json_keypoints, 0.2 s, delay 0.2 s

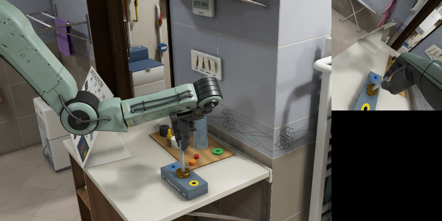R 566 -90 157, 0 9 -100, 12 99 9, 0, tips 19 42 148, 22 67 150, 8 53 77, -13 50 69. Base. Camera 6 -1056 753, 43 81 -39, 87 -49 -7
{"arm": {"points": [565.4, -100.5, 276.4, 564.7, -99.7, 156.0, 567.1, -79.9, 157.8], "thumb": [19.3, 42.3, 148.4], "index": [21.7, 67.4, 150.0], "middle": [8.5, 53.0, 76.8], "ring": [-13.3, 49.7, 68.9]}, "base": [0.0, 0.0, 0.000]}

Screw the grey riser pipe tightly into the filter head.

{"arm": {"points": [557.5, -97.1, 276.2, 558.2, -96.1, 155.8, 572.9, -82.8, 157.7], "thumb": [21.5, 57.8, 143.6], "index": [24.6, 52.3, 144.4], "middle": [8.5, 53.4, 76.4], "ring": [-13.3, 51.9, 67.5]}, "base": [-0.1, 0.0, 0.000]}
